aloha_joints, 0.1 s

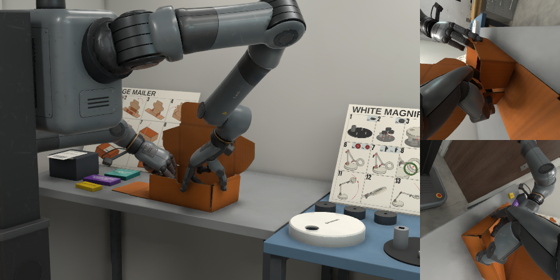R joints 89 62 -117 119 100 -15 -62, 474 -87 65, 36 3 -93, -37 92 -11, 69, tips 20 5 124, 30 116 119, 6 66 125, -13 40 67. L joints 2 34 -31 114 40 -44 -66, 529 108 35, 63 1 -78, -3 100 -2, 0, tips 17 -38 107, 24 -52 108, 6 -45 62, -14 -43 57. Torso joints 751. Base. Camera -765 -1060 494, 77 60 -19, 62 -79 1
[0.036, 0.585, -0.547, 1.989, 0.702, -0.777, -1.151, 0.00, 0.017, -0.038, 0.107, 0.024, -0.052, 0.108, 0.006, -0.045, 0.062, -0.014, -0.043, 0.057, 1.558, 1.077, -2.042, 2.080, 1.742, -0.261, -1.079, 0.72, 0.020, 0.005, 0.124, 0.030, 0.116, 0.119, 0.006, 0.066, 0.125, -0.013, 0.040, 0.067, 0.751, 0.000, 0.000, 0.000]

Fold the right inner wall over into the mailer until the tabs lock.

[0.041, 0.580, -0.554, 1.970, 0.702, -0.775, -1.156, 0.00, 0.022, -0.055, 0.096, 0.023, -0.038, 0.098, 0.006, -0.045, 0.064, -0.014, -0.043, 0.057, 1.511, 1.080, -2.000, 2.042, 1.813, -0.302, -1.143, 0.56, 0.020, 0.015, 0.124, 0.030, 0.115, 0.119, 0.006, 0.063, 0.126, -0.013, 0.040, 0.067, 0.750, 0.000, 0.000, 0.001]
